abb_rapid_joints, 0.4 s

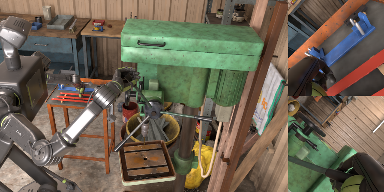R joints 76 37 -31 80 -64 66 50, 595 -132 1329, 82 58 -2, -57 81 -14, 0, tips 17 55 119, 21 60 125, 5 40 120, -11 45 119, -27 50 109. L joints -42 35 34 99 10 -68 77, 141 639 729, -6 1 -100, -3 -100 0, 14, tips 17 -27 107, 17 -67 109, 6 -45 63, -10 -43 56, -22 -42 51. Torso joints 446. Base. Camera 634 -1088 1864, -1 84 -54, 100 4 4
T_ROB_R: MoveAbsJ [76.4,37.5,-31.1,79.8,-64.2,66.1,50.1], vmax, fine, tool0;
T_ROB_R: g_MoveTo 0.0;
T_ROB_R: Set_thumb [17.4,54.7,118.7];
T_ROB_R: Set_index [21.3,60.0,125.3];
T_ROB_R: Set_middle [4.5,40.2,120.1];
T_ROB_R: Set_ring [-11.3,44.9,118.8];
T_ROB_R: Set_little [-26.8,49.7,108.8];
T_ROB_L: MoveAbsJ [-42.5,34.6,34.4,98.5,10.0,-67.7,76.7], vmax, fine, tool0;
T_ROB_L: g_MoveTo 14.1;
T_ROB_L: Set_thumb [17.4,-26.7,106.7];
T_ROB_L: Set_index [17.1,-66.7,108.9];
T_ROB_L: Set_middle [6.4,-44.8,62.8];
T_ROB_L: Set_ring [-9.8,-42.9,55.9];
T_ROB_L: Set_little [-22.1,-41.9,50.6];
Set_torso [445.5];
Set_base [0.0,0.0,0.0];

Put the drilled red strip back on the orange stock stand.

T_ROB_R: MoveAbsJ [76.0,37.7,-30.8,79.3,-63.6,66.9,49.2], vmax, fine, tool0;
T_ROB_R: Set_thumb [24.2,72.7,107.6];
T_ROB_R: Set_index [19.7,36.0,114.4];
T_ROB_R: Set_middle [4.6,39.2,119.6];
T_ROB_R: Set_ring [-11.4,42.9,118.3];
T_ROB_R: Set_little [-27.5,49.7,108.7];
T_ROB_L: MoveAbsJ [-44.9,35.5,36.5,102.7,11.7,-70.5,77.2], vmax, fine, tool0;
T_ROB_L: g_MoveTo 13.3;
T_ROB_L: Set_thumb [17.4,-27.7,106.6];
T_ROB_L: Set_index [17.0,-66.8,108.9];
T_ROB_L: Set_middle [6.4,-44.3,65.8];
T_ROB_L: Set_ring [-9.9,-42.7,56.1];
T_ROB_L: Set_little [-21.7,-41.6,51.2];
Set_torso [446.6];
